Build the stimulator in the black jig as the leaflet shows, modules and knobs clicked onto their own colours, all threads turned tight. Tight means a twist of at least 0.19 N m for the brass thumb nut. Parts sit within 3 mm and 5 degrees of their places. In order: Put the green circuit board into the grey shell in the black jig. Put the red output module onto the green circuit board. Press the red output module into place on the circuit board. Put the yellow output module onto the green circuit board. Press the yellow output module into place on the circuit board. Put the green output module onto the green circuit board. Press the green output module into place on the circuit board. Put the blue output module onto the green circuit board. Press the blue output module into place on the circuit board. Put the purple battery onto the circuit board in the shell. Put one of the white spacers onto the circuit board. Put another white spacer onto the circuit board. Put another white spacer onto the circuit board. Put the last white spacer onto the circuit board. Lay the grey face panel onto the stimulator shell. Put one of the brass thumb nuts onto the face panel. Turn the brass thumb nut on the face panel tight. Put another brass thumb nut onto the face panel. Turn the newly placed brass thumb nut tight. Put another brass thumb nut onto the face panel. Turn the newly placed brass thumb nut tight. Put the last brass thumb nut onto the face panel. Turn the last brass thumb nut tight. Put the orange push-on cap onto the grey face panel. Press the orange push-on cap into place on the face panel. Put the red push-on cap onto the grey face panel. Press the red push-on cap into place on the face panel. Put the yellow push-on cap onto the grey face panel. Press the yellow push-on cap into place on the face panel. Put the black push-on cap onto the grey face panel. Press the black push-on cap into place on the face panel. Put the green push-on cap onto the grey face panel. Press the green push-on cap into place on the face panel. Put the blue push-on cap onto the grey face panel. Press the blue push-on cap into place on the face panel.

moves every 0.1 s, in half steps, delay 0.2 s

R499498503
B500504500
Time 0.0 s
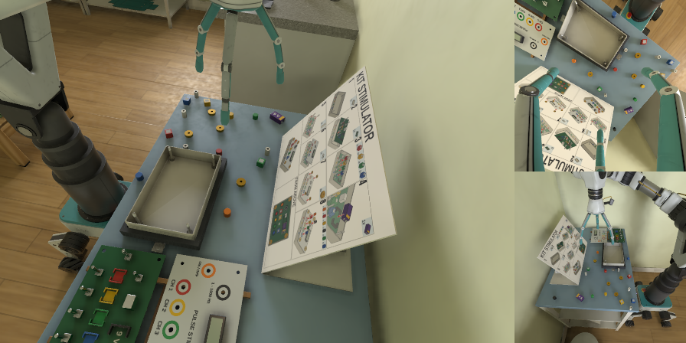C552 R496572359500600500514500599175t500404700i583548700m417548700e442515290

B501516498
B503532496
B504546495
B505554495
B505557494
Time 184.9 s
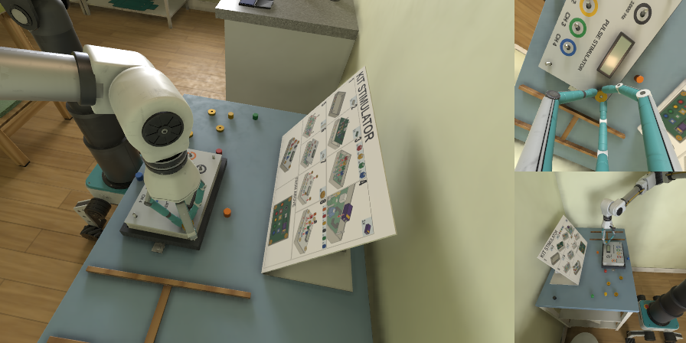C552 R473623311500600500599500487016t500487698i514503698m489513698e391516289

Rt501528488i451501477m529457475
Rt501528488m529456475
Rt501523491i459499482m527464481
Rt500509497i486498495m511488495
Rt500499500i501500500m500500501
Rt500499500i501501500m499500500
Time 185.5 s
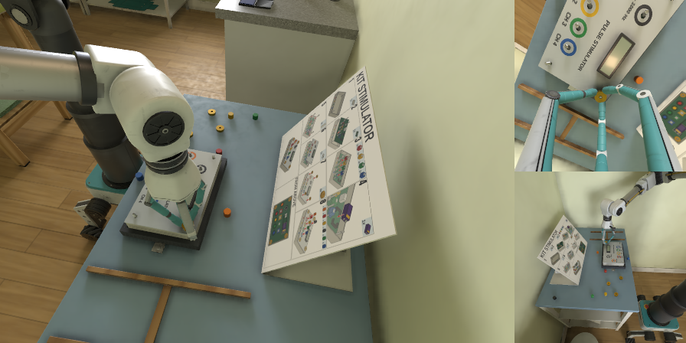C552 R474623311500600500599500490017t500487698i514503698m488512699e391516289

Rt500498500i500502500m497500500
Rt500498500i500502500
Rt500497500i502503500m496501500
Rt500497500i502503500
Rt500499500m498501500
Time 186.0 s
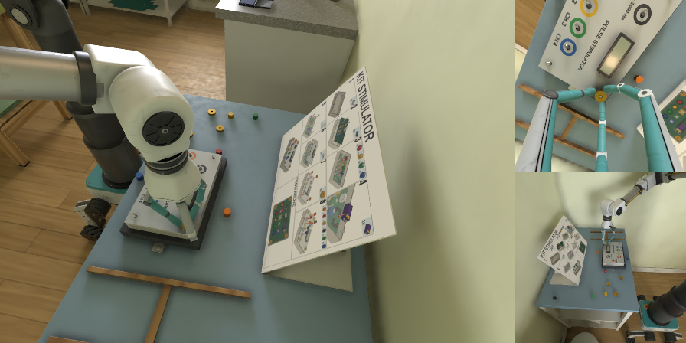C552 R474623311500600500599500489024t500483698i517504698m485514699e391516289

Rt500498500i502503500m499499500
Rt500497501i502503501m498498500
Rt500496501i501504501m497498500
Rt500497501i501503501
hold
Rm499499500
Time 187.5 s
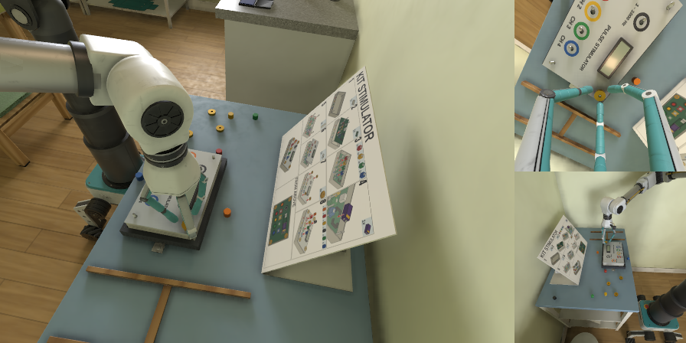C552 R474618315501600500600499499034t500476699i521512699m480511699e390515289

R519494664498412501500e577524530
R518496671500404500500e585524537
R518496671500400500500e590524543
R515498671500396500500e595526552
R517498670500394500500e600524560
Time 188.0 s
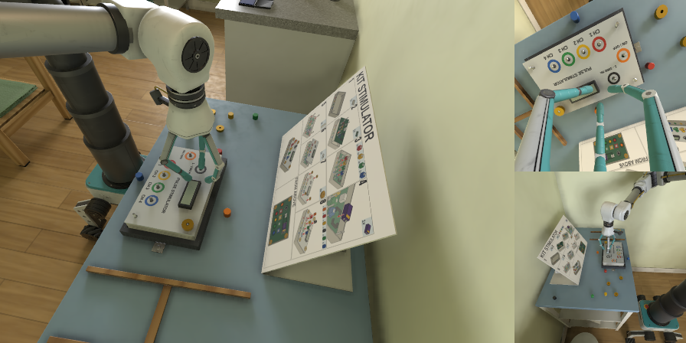C552 R478617347500600500582500557035t500476699i521512699m480511699e406520295

R517498670500394500500
R517498670500398500500
R517496670500402500500
R515502662500410500500
R512528625500424500500
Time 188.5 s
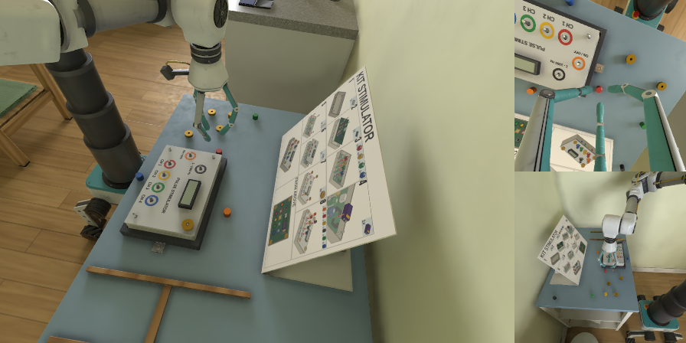C552 R481617381500600499522501598035t500476699i521512699m480511699e428525311

R507554582500438500500e543524556
R501566540502456499500e517524532
R499558516502470499500
R498538505
hold
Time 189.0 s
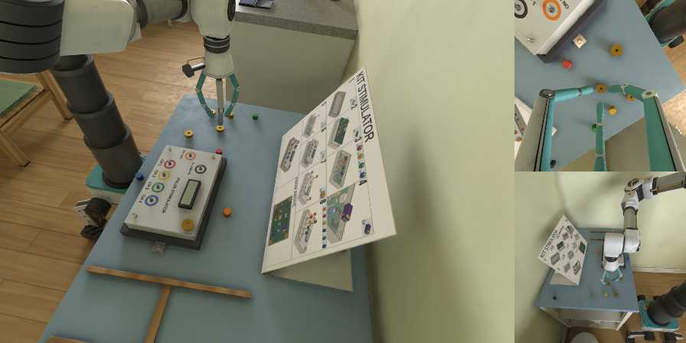C552 R483627399500600500479500598035t500476699i521512699m480511699e438530323

hold
hold
hold
R498500501500476500500
R498502501501450502500
R499502503501422502500
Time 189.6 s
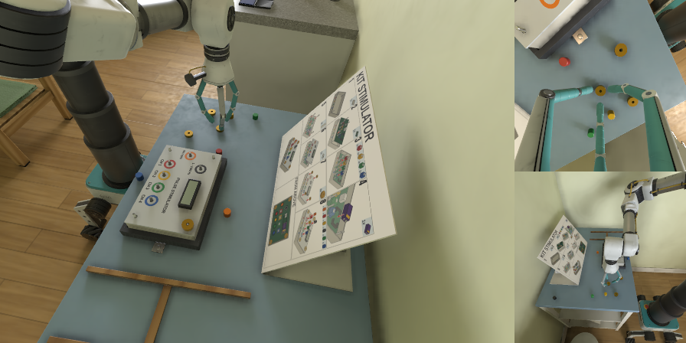C552 R483629399500600500476500597035t500476699i521512699m480511699e438531323

R499504503500406500500
R497508504500402500500
R496514502500410500500e511482503
R498522501500436500500e510490506
R498530501t500502500i498499500m502499500
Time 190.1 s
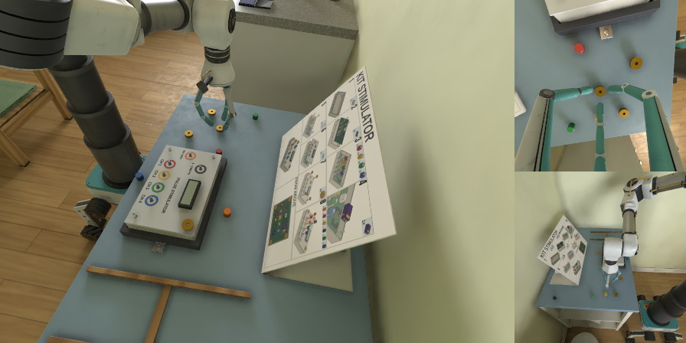C552 R483631399500600500427499569035t500476699i521512699m480511699e440527324

R498524501t500504500i496498500m504498500
Ri496498500
Rt500504500i496498500m504498500
Rt500504500i496498500m504498500
Rt500504500i496498500
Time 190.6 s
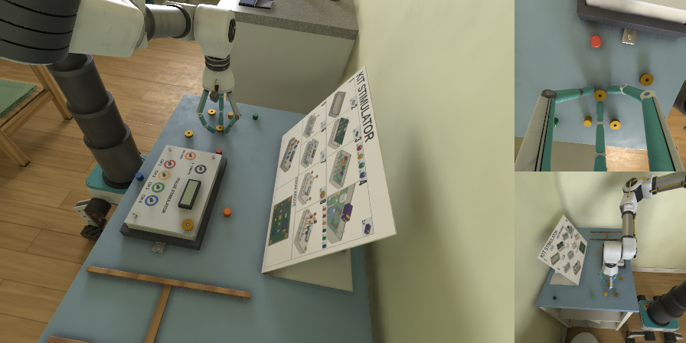C552 R483635399499600500414499552027t500480699i517510699m483510699e440528325

Rt500502499i497498499m503498499
Rt500507497i490495496m509494496
Rt500512496i484491494m516491494
Rt500513496i483490493m518490493
hold
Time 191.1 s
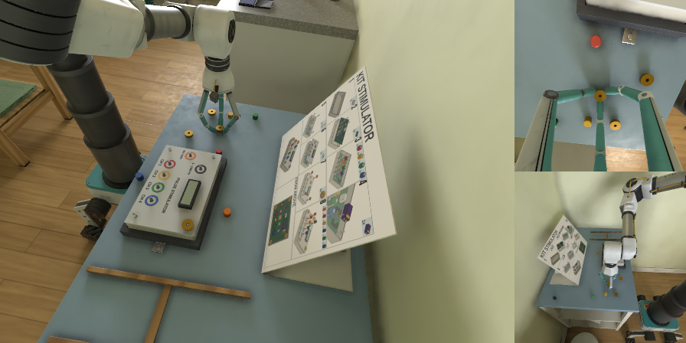C552 R483635399499600500415499552020t500483698i514508699m486508699e440528325

Ri483491493m518489493
Ri482492493
hold
hold
hold
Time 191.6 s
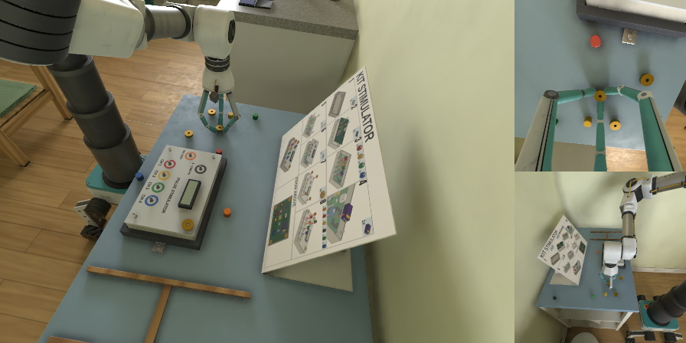C552 R483635399499600500415499552018t500484698i513507699m486508699e440528325

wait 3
R500474500500486500500
R500448496500470500500i482493493m517488493
R500418475499442498500
R496406450499418498500
R496418420500402500500
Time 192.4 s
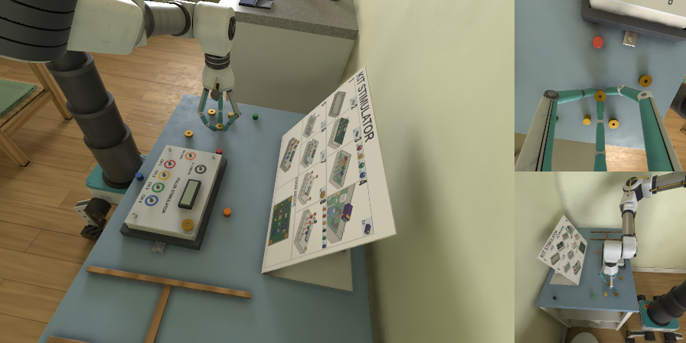C552 R483631398500600500410499543018t500484698i513507699m486508699e441523323

R495440401500394500500
R497466386498390501500t500513496i482492493m520488492e447440433
R496484380498392501500e441448436
R496494385498400501500
R496500394501416502500
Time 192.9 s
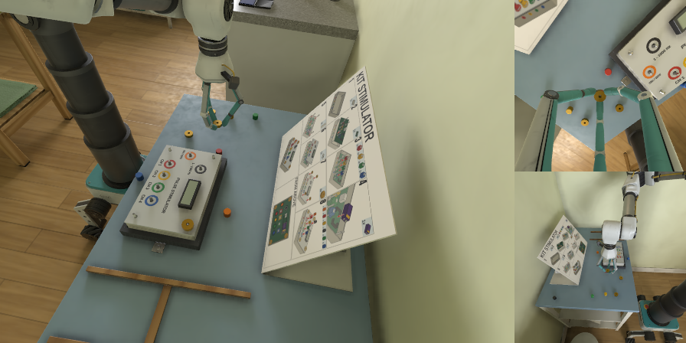C552 R483618380500600500403500475018t500484698i513507698m486508699e432509310

R496504416500436500500
R497508438500456500500
R497508465498474501500
hold
Rm521489491
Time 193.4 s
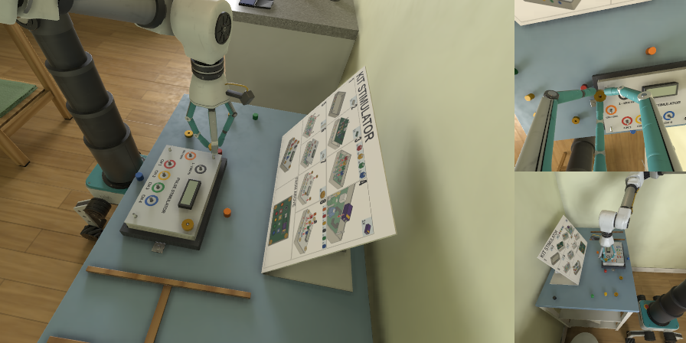C552 R482619360500600500428500431018t500484698i513507698m486508699e424506303

hold
hold
R499498503499500498500
R499498503501500497500
R499500503
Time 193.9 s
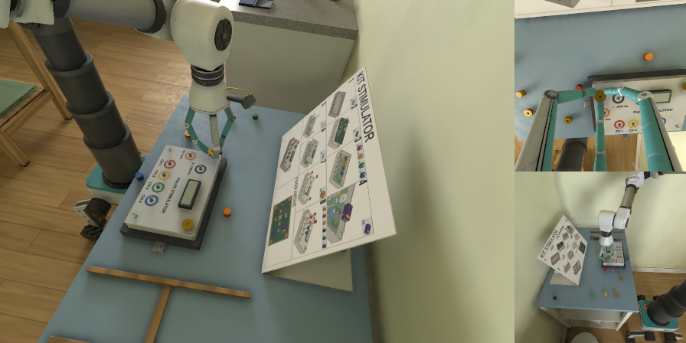C552 R483619359499600500430499428018t500485698i513507698m486508699e424506303

R499502503
R499506503
R499510503
R496510502
hold
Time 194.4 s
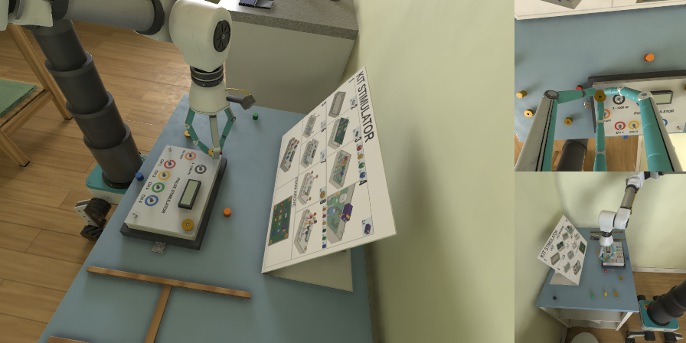C552 R483620359500600500430500428018t500485698i513507698m486508699e423506303

hold
hold
R501498502
R502494504
hold
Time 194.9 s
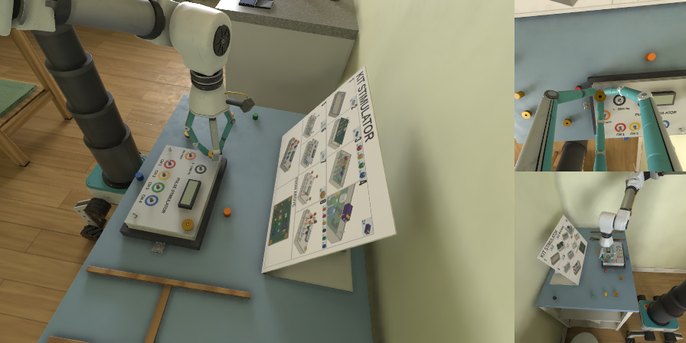C552 R483622359500600500430500428018t500484698i513507698m486508699e423507303

R500496504m519488492
R497496504
R496496505
R495496503
R496496500i481492493m520487491
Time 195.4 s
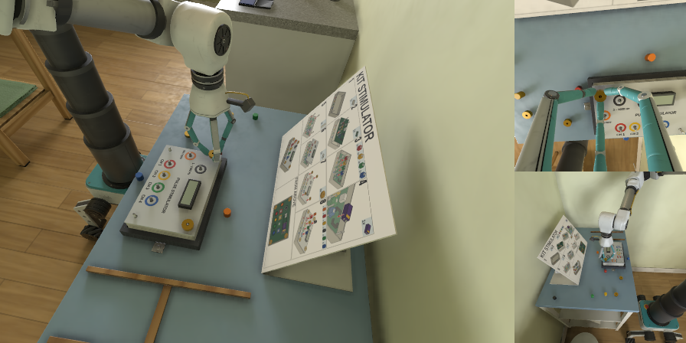C552 R483621359500600500430500428018t500485698i513508698m486508699e423507303

R497498499
R499498498
R503498501
hold
R500498504
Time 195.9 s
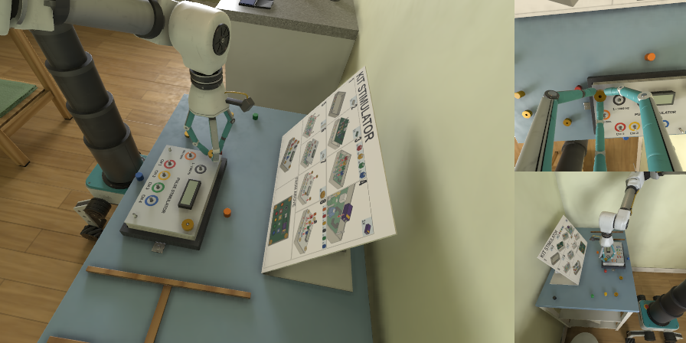C552 R483621359500600500430500428018t500485698i513508698m486508699e423507303

hold
R497498504
hold
Rt499512496m521489491
hold
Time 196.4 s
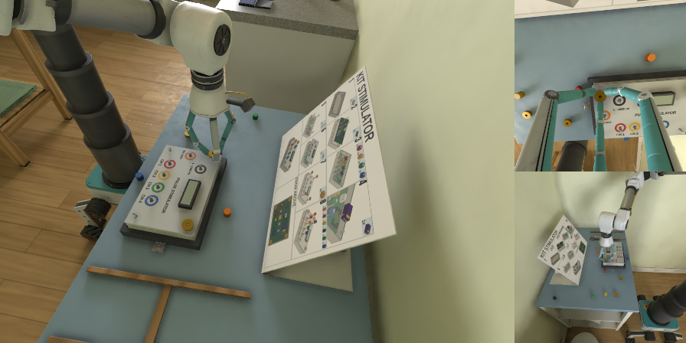C552 R483621359500600500430500428018t500485698i512508698m485508699e423507303

hold
R498500501
R498504501500508500500
R498504501500550500500
R499502503500598500500e495514498
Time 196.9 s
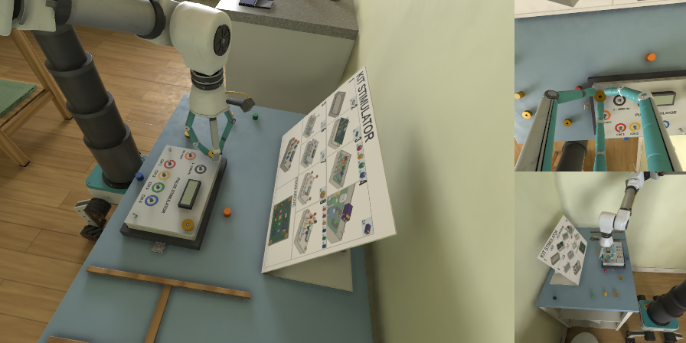C552 R483621359500600500430500429018t500485698i513508698m486508699e423507303

R497498504500634500500
R499496503500648500500
R499496503500654500500t499512496i481493493m521487491
R499498503498656501500e489520497
R497498504498656501500
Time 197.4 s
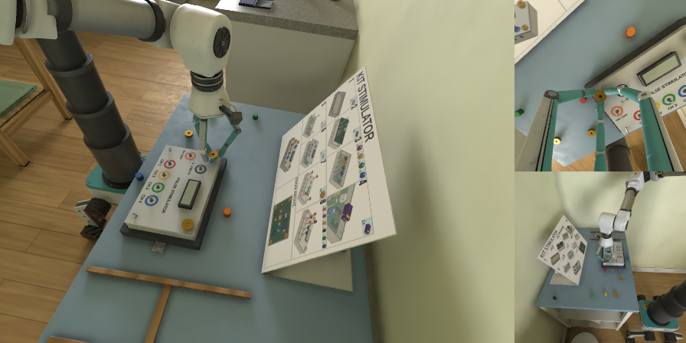C552 R483622359500600500400500495018t500485698i513507699m487509698e422511302

R499498503498656501500
R499498503499656498500m521486491e489518497
R499496503499656498500t499509497i484495494m518487492
R499496503500656500500t499511497i481494493m519486491
R499498503500656500500i480494493m520485491
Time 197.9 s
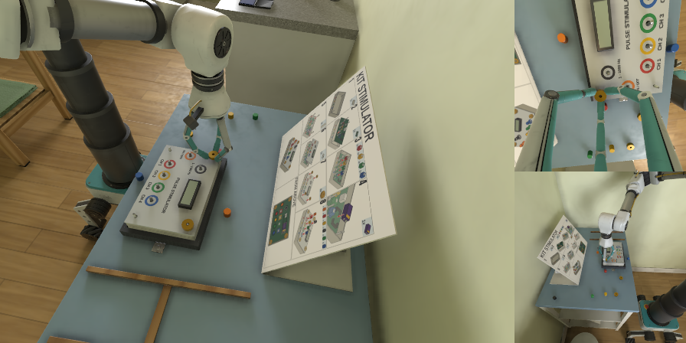C552 R483622359500600500451500587018t500485698i514507699m487509698e420515302

R499498503500656500500t499512496
R499496503500656500500t499512496e491520500
R499498503500656500500
R499496503500656500500
R499498503500656500500
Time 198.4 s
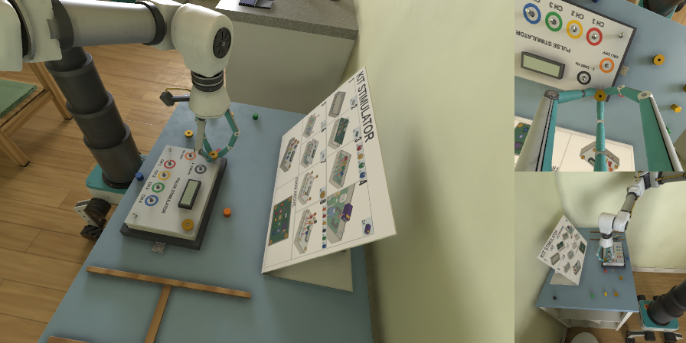C552 R482622359499600500556500583018t500484698i514507699m487508698e418520302

R501496502500656500500t499513496m519487491e488520499
R501498502500656500500
R501498502498656501500
R501498502500656500500e487520500
R499496503500656500500
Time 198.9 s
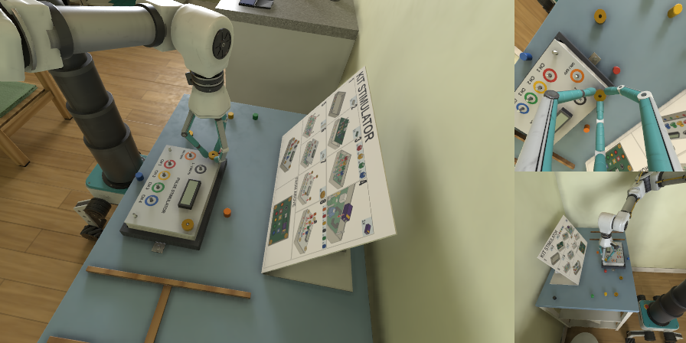C552 R483622359499600501599501486018t500484698i513507699m486507698e416525302

R498496501499656498500
R498498501500656500500e487522500
R498498501500656500500
R498496501498650501500t499509497i486496495m515491494
R499498503498612501500t500503499i495499498m505497498
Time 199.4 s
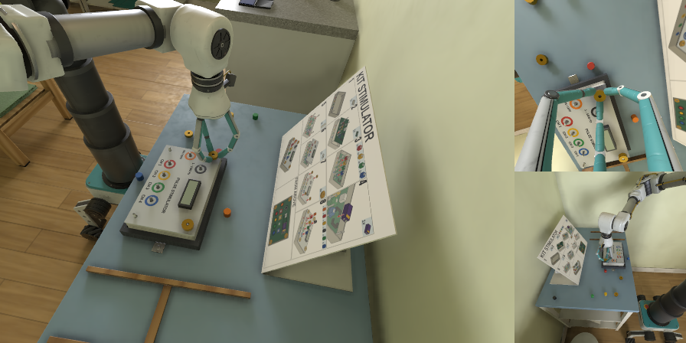C552 R483622359500600501532501405018t500484698i513507699m486507698e413530302

R499496503500560500500t500499500i501500500m499500500
R497496504500484500500t500499500i501501500m499500500
R497496504500420500500t500498500i501501500m499500500e503480494
R497496504500378500500t500498500i502501500m499500500
R498496501499360498500t500496500i503502500m497502500
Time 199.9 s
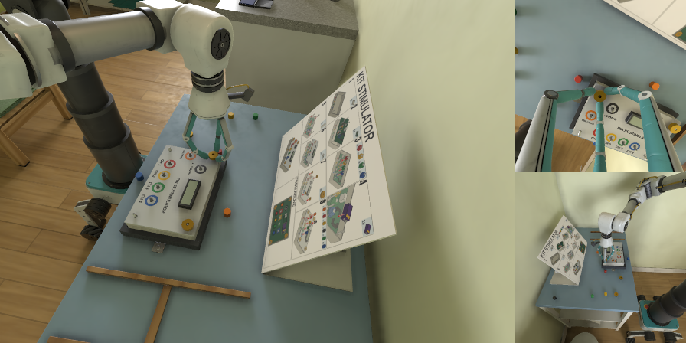C552 R483622359500600501484501401022t500482699i514508699m484509699e413532303

R498498501500356500500t500498500e508474494
R498498501500354500500t500499500i503502500
R499496503500354500500t500499500i503501500
R499498503500354500500t500498501m500501501e510476497
R497498504500354500500m499501501
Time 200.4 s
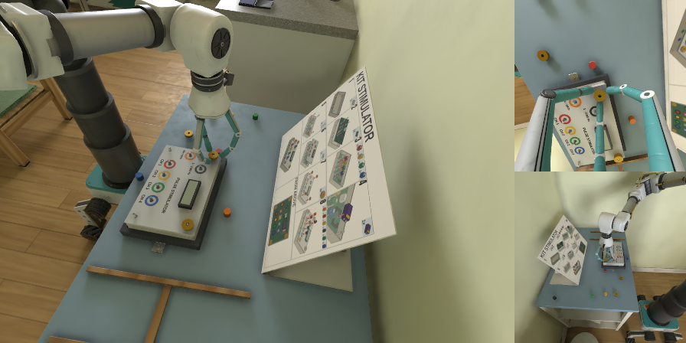C552 R483622359500600500573500432030t500479699i518511699m481510699e415527302

R498498501500354500500i501501501
R499498503500354500500
R499498503500352500500e510474497
R499496503500352500500
R498496501500354500500
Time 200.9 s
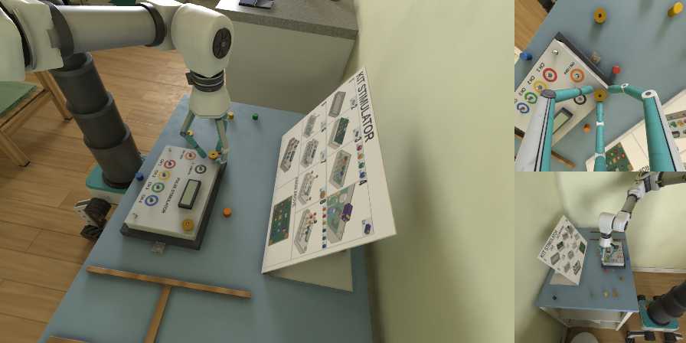C552 R483622359500600500596500529034t500477700i520512700m480511700e417522302

R497496504500354500500
R496498502500354500500e509478500
R499498503500354500500
R499498503500354500500
R499498503500354500500
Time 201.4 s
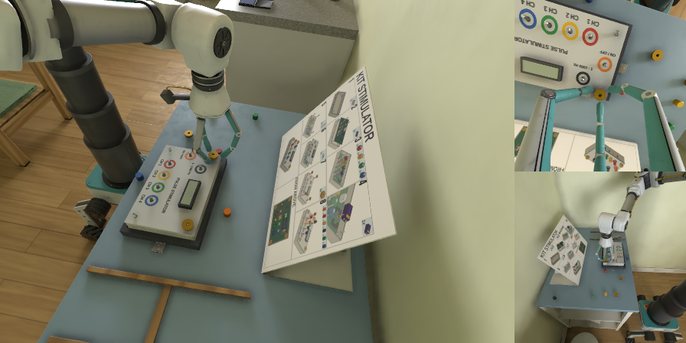C552 R483622359500600500523500597034t500477700i521512700m480511700e419517302

R497498504500354500500e506480499
R496498502500354500500
R499496503499352498500
R498496501499352498500e506476499
R499496503500354500500
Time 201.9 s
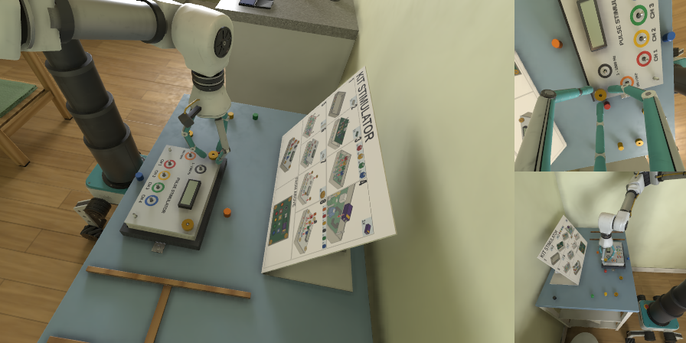C552 R483622359500600500428500569034t500477700i520512700m480511700e421514302

R499498503500354500500
R499498503500354500500t500503500i497498500m503499500
R496500502500354500500t500505500i495497500m505498500e508480503
R496498502500362500500t500505500i495497500
R496498502500400500500t500505500i495497500m505497500
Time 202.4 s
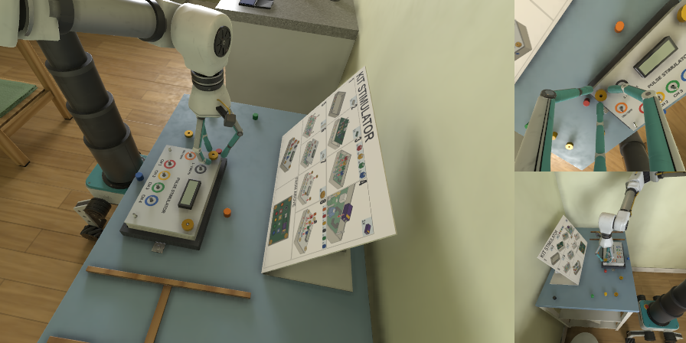C552 R483622359500600500404500472031t500479700i519511700m481511700e423509303

R498498501500444500500t500503499i496498499m504498499
Rt500507497i490494496m510494496
Rt500511496i485491494m515492494
Rt500511496m516493494
hold
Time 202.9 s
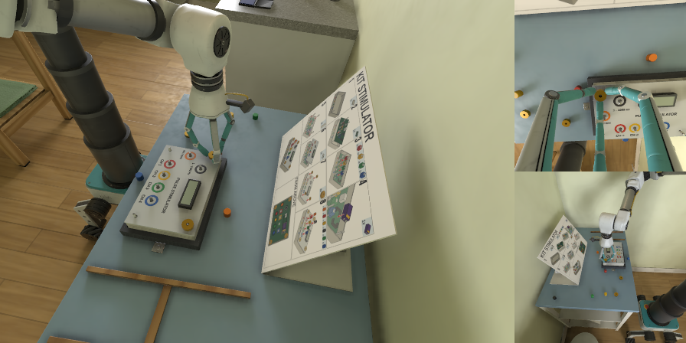C552 R483622359500600500432500427020t500484699i514508699m485507699e424507303

R499496503500526500500t500510497i487491495m515495495
R499496503500574500500
R499496503500618500500e491514496
R498498501499644498500
R498498501499652498500
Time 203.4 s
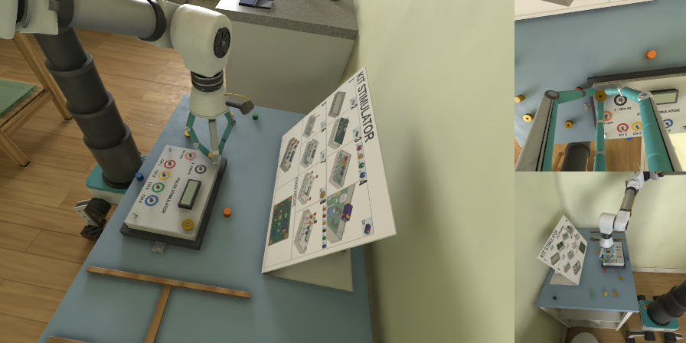C552 R483622360500600500418500443019t500485698i514508699m486508699e423509303

R498498501500656500500
R498496501500656500500e489520497
R499498503500658500500i485493494m513492495
R499496503498658501500
R499498503500658500500e490520498
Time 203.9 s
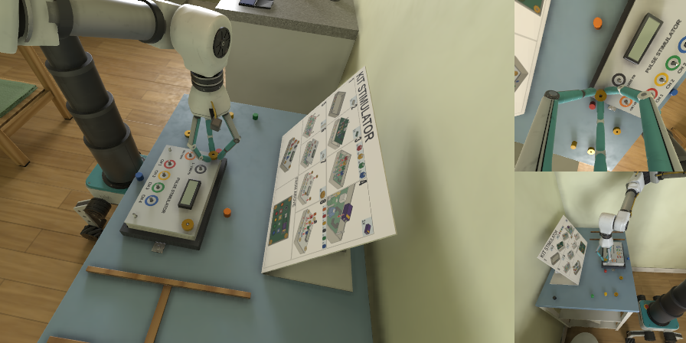C552 R483622359500600500411500546019t500485698i515507699m487508699e421513302

R499496503500656500500
R499496503500656500500
R499496503500656500500
R497498504500658500500e487520498
R497498504500658500500
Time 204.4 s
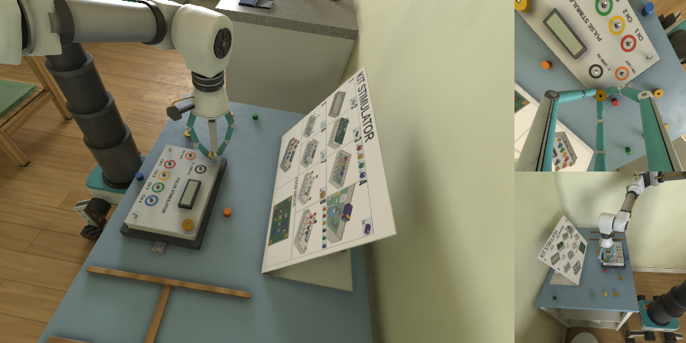C552 R483622359500600500502500600019t500485698i515507699m487508699e419518302

R499496503500658500500
R499496503500656500500i483493494
R499496503498656501500i484494494e488520499
R499498503500656500500m512493495
R499496503500658500500
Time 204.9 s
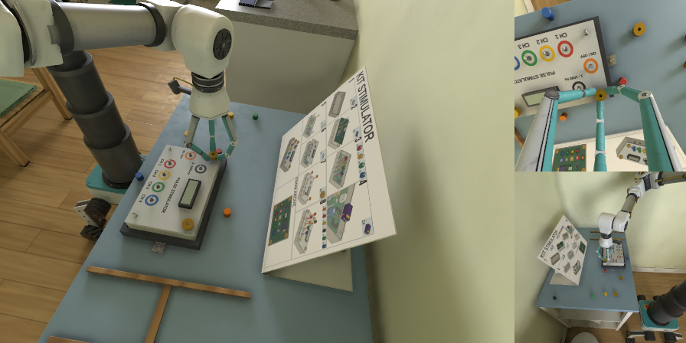C552 R483623359499600501591500542019t500484699i514507699m487507699e417523302

R499496503500658500500t500512496i482493493m515492494e486520499
R501496502500658500500t500513496i481491493m517492494
R501496502498656501500t500515495i479490491m520490492
R501496502497656499500e487522500
R501496502499656498500i479490492m520491492
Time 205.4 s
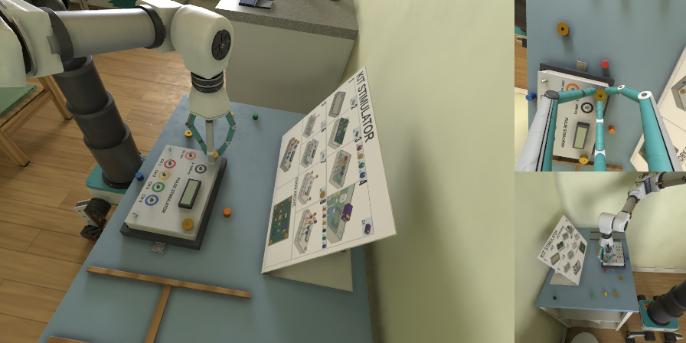C552 R482623360500600501577501437018t500484699i514508699m486507699e414528302

R500496500499658498500i480490492
R500496500500632500500t500507498i490495497m510495497e487518500
R500496500500590500500t500499500i500499500m500499500
R500496500500522500500i501500500m499500500
R500496500499450498500t500499500i501501500m499501500
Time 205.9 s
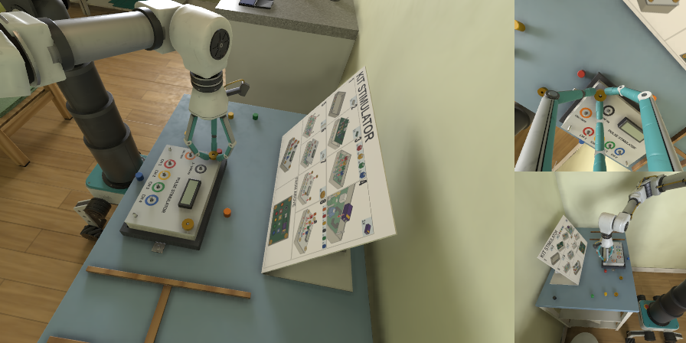C552 R483623360500600501484501401019t500484699i514508699m486507699e412532303

R500496500499396498500t500499500i502501500m499501500e506478494
R498496501500366500500t500498500i503502500m499502500
R498496501500358500500t500496500i503502500m498502499
R498498501500354500500
R496498502500354500500e509476495
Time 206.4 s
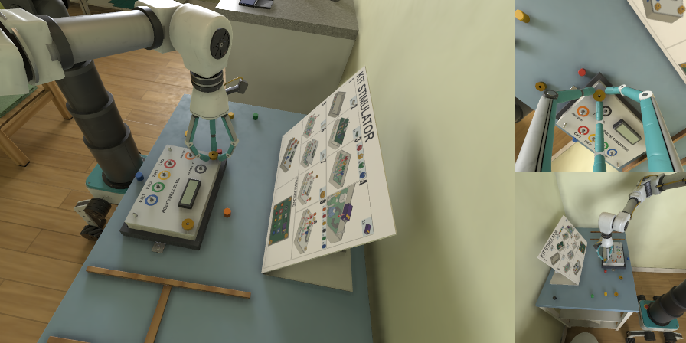C552 R483622359500600501530501405026t500481699i517510699m483508700e413529302

R496498502500354500500i502501500m499501500
R499498503500354500500t500499500m499502500
R499498503500354500500e510476497
R499498503500354500500
R499496503500354500500
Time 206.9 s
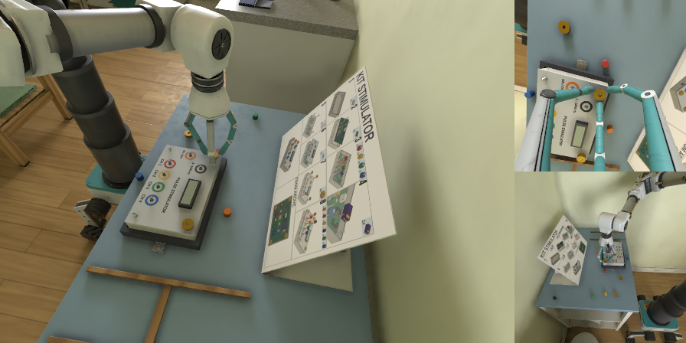C552 R483622359500600501597501478032t500478699i519511699m480511699e416524302

R497496504500354500500e511476499
R496498502500352500500
R499498503500352500500i501500500
R499498503500354500500
R499498503500354500500e509478500
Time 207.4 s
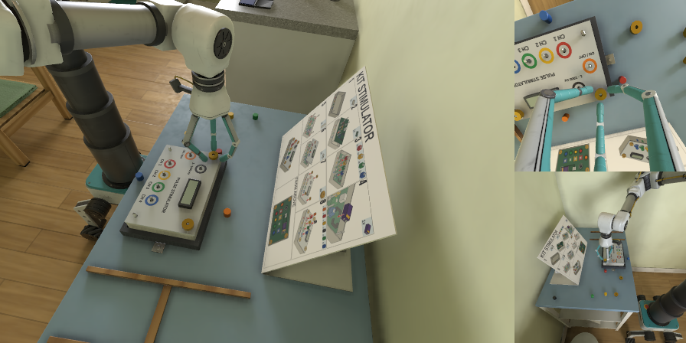C552 R483622359499600500568500573033t500477699i520511699m480511699e418520302

R499496503500354500500
R497496504500354500500
R496498502500354500500e506480499
R496498502500354500500
R499498503500354500500e505476497
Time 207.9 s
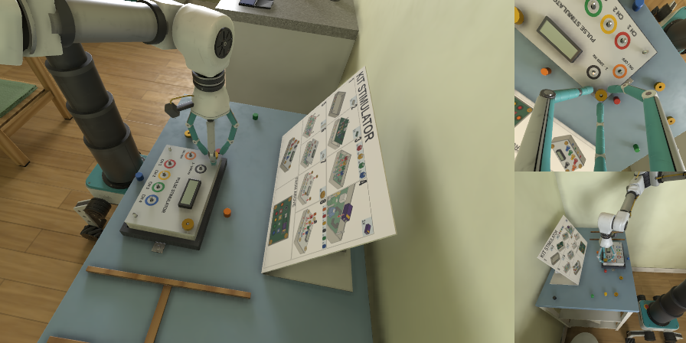C552 R483622359499600500472500596034t500477699i520511699m480511699e420516302

R499498503500352500500
R499496503502352499500
R499496503502354499500e507478501
R498496501500354500500
R498498501499354498500t500504500i496498500m504498500
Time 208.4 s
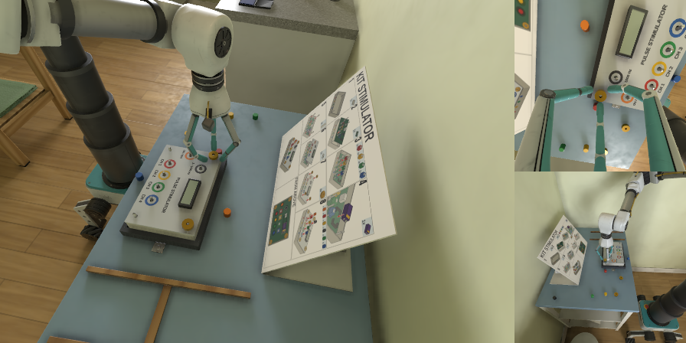C552 R483622359500600500403500523034t500477699i520511699m480511699e422512302

R498500501499354498500m508496500e508480503
R496500502500378500500i496498500m503498500
R499498503500422500500t500504500i496498500m499501500
Ri496498500m499502500
Rt500504500
